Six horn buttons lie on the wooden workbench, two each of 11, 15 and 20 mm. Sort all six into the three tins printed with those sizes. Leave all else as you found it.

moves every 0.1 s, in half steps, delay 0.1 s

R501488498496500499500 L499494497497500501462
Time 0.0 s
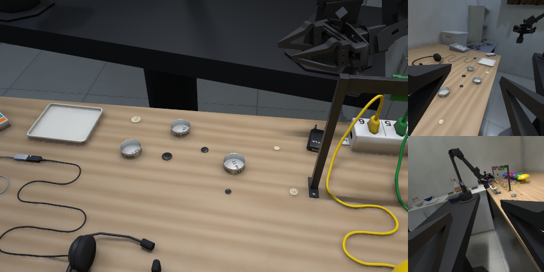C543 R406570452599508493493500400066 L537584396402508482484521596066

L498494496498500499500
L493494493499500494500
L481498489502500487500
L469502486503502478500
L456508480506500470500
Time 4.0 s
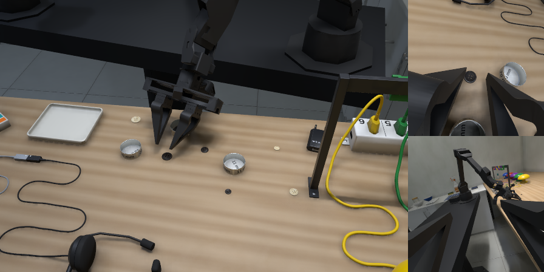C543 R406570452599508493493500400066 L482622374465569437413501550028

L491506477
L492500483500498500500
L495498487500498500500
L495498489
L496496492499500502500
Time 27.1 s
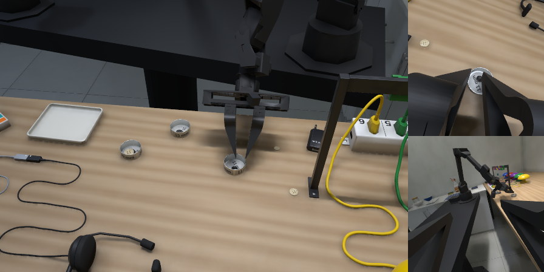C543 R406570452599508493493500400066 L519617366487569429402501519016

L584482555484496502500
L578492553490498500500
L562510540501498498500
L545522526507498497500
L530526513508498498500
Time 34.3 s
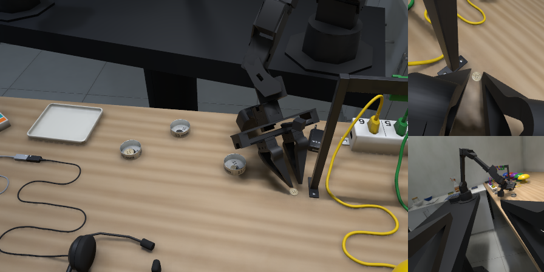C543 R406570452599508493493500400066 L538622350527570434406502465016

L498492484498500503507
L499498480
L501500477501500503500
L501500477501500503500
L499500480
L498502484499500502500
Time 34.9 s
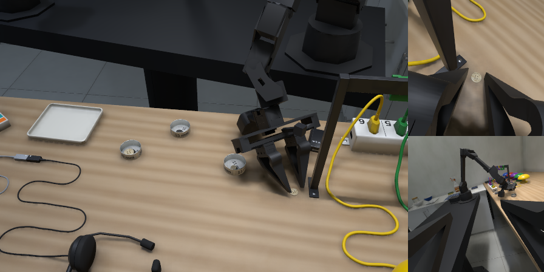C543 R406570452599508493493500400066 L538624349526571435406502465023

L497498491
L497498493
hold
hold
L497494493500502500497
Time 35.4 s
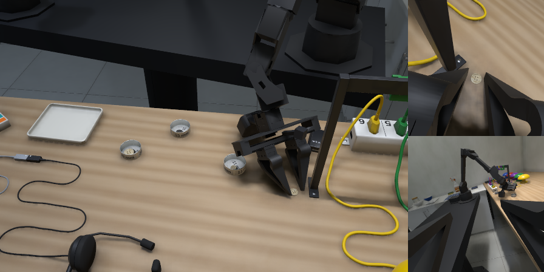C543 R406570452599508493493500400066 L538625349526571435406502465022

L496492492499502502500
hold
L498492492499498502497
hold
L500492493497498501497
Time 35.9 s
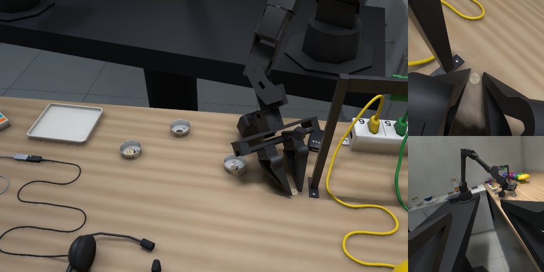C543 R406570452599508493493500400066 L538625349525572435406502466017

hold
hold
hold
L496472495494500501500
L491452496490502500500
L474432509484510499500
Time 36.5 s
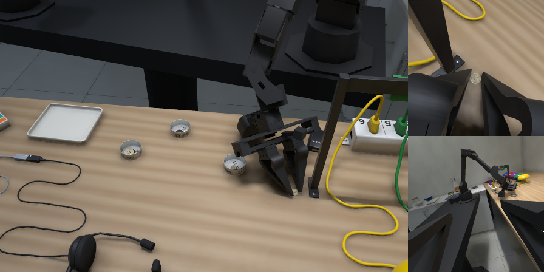C543 R406570452599508493493500400066 L538625348527571435406503465015

L450420527479520498500
L423428549481532499500
L405444566484540502500
L397458573489544502500
L395466573491546503500
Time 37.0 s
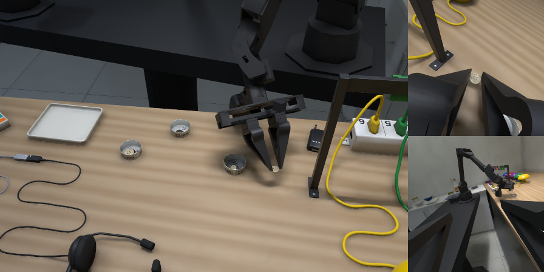C543 R406570452599508493493500400066 L526616358514565425401502483015

L396472575495548504500
L397476577497548505500
L399476577498548503500
L399478577501548503500
L396484575502548501500
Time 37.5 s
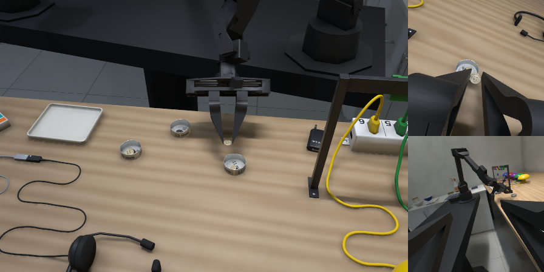C543 R406570452599508493493500400066 L507615373490565425401503515015

L396492572504546501500
L403498567506542502500
L410502557509536501500
L428510545512528501500
L445516531513520499500
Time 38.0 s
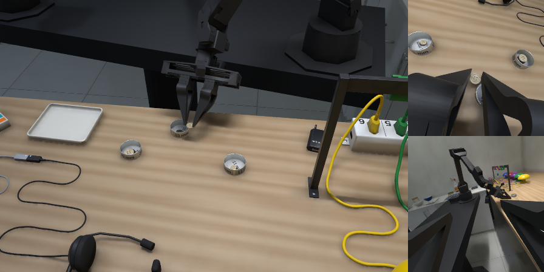C543 R406570452599508493493500400066 L491618386473570434409503541015

L464516514512510501500
L478512500
L485504494503500502500
L490496490
hold
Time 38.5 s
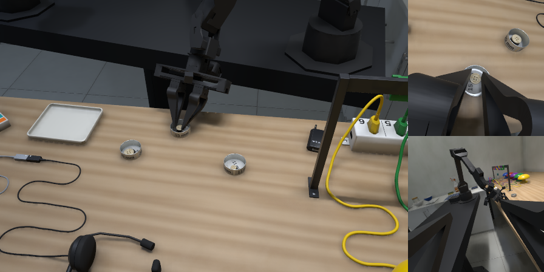C543 R406570452599508493493500400066 L488623389471575440411502545015

hold
L492486490498500503504
hold
L492482490
L495470494494500505500
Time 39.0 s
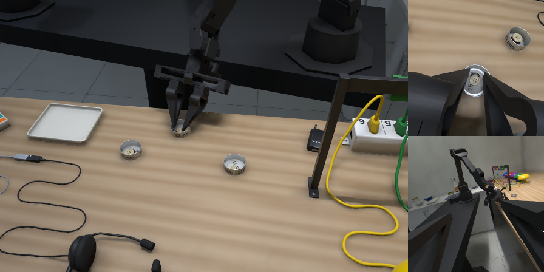C543 R406570452599508493493500400066 L488623389471575441411502546019

L497454501490500508500
L512432511482500512500
L525414527475502515500
L537408537474502514500
L543412544474504514500
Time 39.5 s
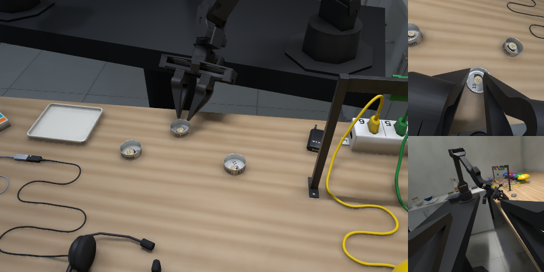C543 R406570452599508493493500400066 L492614391469568434410502544019

L543422539478502511500
L540436534483502510500
L528450526487502508500
L518462520
L508472513494502505500
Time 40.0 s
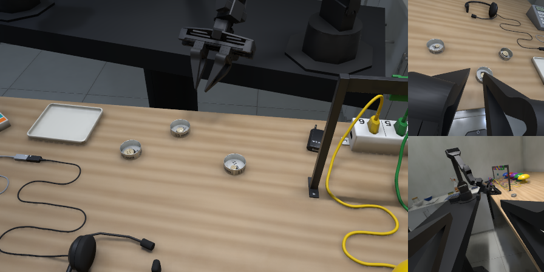C543 R406570452599508493493500400066 L500605398466560427411503545019

hold
hold
hold
L496484502
hold
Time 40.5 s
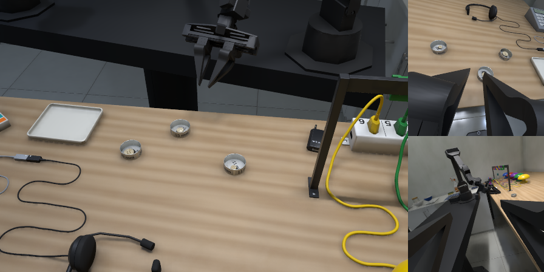C543 R406570452599508493493500400066 L501604398465559427411503545019

hold
hold
hold
hold
hold
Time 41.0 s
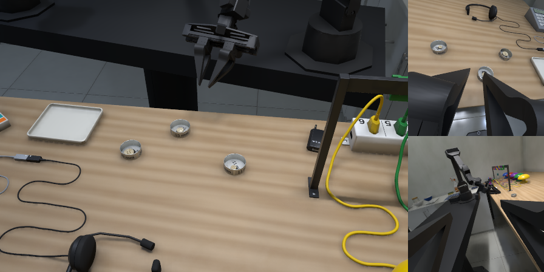C543 R406570452599508493493500400066 L501604398465559427411503545019

done
